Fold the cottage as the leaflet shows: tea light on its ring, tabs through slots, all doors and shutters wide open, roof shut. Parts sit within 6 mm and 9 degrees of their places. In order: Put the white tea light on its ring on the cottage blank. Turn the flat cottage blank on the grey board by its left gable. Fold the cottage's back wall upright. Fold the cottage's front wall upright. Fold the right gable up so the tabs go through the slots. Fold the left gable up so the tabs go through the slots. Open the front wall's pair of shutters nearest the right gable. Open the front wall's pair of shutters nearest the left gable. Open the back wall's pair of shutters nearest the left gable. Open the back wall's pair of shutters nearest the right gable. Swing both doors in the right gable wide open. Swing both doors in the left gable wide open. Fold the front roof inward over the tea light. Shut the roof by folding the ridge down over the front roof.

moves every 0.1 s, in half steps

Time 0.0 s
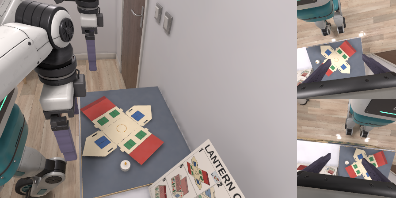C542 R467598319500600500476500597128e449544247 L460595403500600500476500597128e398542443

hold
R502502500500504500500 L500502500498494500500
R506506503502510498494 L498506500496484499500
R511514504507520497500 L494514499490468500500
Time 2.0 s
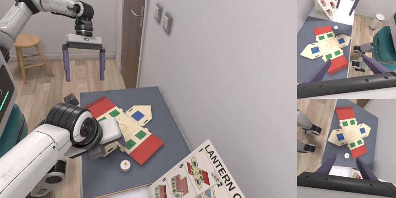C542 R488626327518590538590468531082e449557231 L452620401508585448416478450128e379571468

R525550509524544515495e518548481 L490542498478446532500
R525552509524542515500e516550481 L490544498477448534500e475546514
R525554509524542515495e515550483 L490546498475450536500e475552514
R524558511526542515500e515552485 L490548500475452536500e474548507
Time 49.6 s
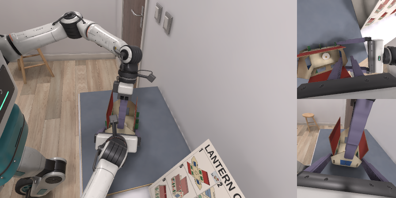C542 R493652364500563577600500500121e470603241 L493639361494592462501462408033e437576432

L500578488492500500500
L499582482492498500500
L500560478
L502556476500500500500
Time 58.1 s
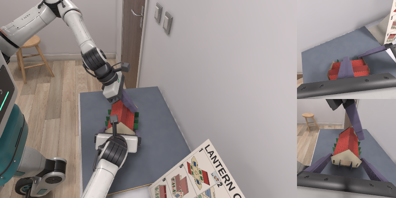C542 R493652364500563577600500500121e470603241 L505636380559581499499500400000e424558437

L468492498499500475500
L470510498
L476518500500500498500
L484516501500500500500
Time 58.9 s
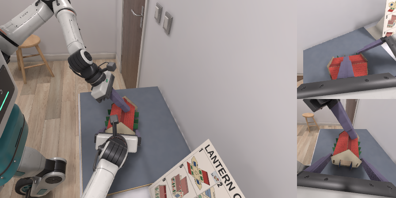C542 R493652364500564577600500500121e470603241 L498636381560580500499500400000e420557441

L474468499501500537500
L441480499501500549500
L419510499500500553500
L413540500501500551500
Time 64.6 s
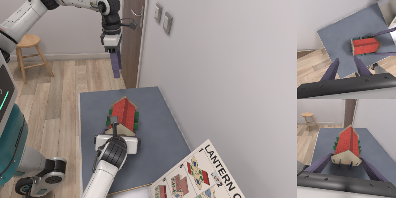C542 R493652363500564577600501499121e469603240 L484614413514599497499497400060e409557451

hold
R501506504494500499500
R501508506488500500500
R501508506484500499500
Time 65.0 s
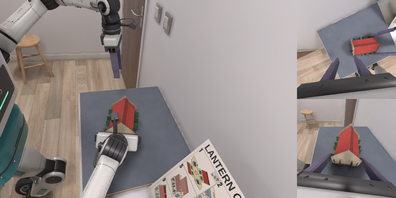C542 R493653364500568573600501499121e471602242 L484614413514599497499497400060e409557451

R501508506486500499500
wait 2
R500506500
hold
R500506500496500499510
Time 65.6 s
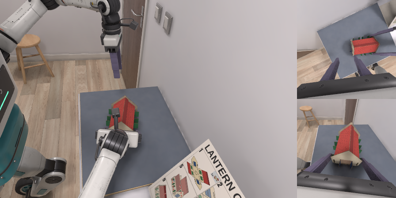C542 R493653364500571570600500499121e472600245 L484614413514599497499497400060e409557451

hold
hold
hold
hold
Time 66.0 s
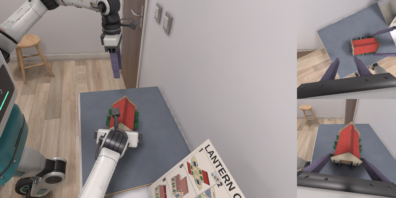C542 R493653364500572569600500500128e472600246 L484614413514599497499497400060e409557451

hold
hold
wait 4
R500498500
R500492500
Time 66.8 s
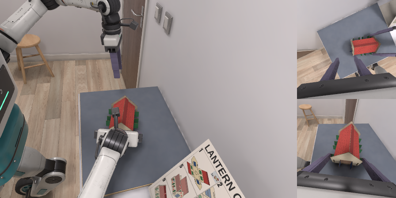C542 R493653364500572569600500499128e472599246 L484614413514599496499497400060e409557451

R501484496e499486496
R501474492
R499456482
R496440469
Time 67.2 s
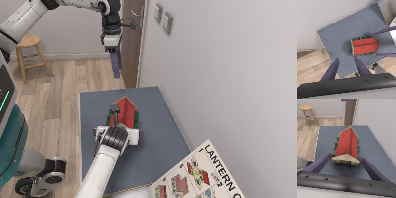C542 R493645361500572569600500499128e471596244 L484614413514599496499497400060e409557451

R485432459496500499500
R476430453492500500500
R469432449489500502500
R466438451487500502500
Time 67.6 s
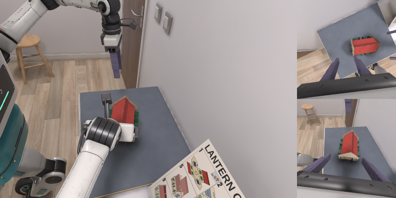C542 R489632352501575566600500499128e467589236 L484614413514599496499497400060e409557451

R471454462490500500500
R482470476494500499500
R492486488
R496496497498498502500
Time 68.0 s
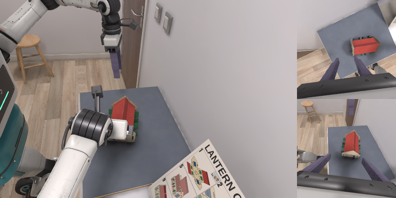C542 R484625346501579562600500499128e464585233 L484614413514599496499497400060e409557451

hold
R502500502500500500500
hold
hold
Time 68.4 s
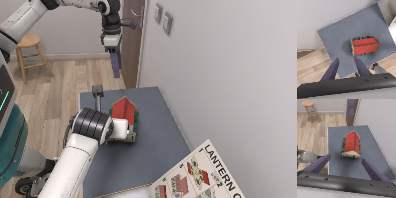C542 R485625346501579561600500499128e464585234 L484614413514599496499497400060e409557451

hold
hold
hold
hold
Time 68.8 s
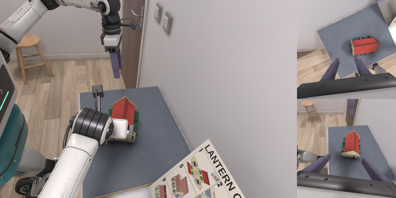C542 R485625346501579561600500499128e464585234 L484614413514599496499497400060e409557451

done
